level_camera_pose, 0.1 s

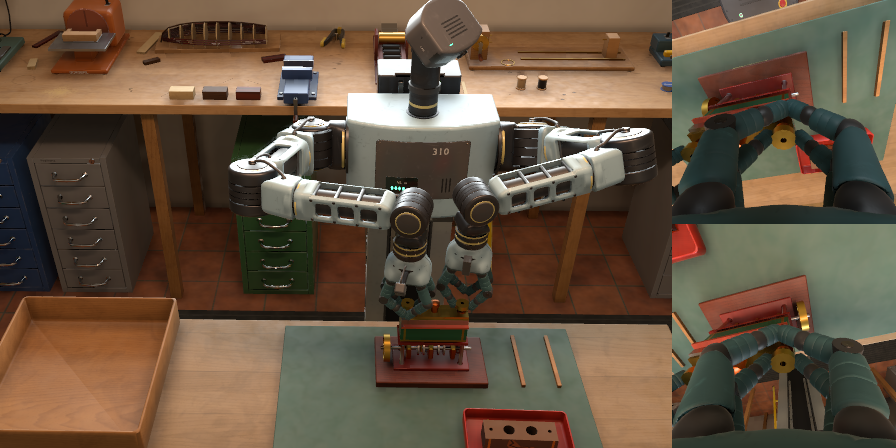R 129 987 1092, 0 100 0, -97 0 25, 0, tips 18 -8 125, 19 1 122, -19 16 130, -19 -18 131. L 244 987 1127, 0 100 0, 97 0 -25, 0, tips 19 7 126, 19 -2 123, -19 -17 131, -19 17 130. Base. Camera 2026, 0 59 81, 100 0 0
R532747523500600500403500525000t500500500i500500500m500500500r500500500 L561747532500600500597500475000t500500500i500500500m500500500r500500500 B500500500

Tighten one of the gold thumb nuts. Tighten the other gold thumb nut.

R532747524500600500410500543000t501518488i500476479m500455463r500548461 L562747531500600500590500457000t500492496i500513491m500533481r500468482
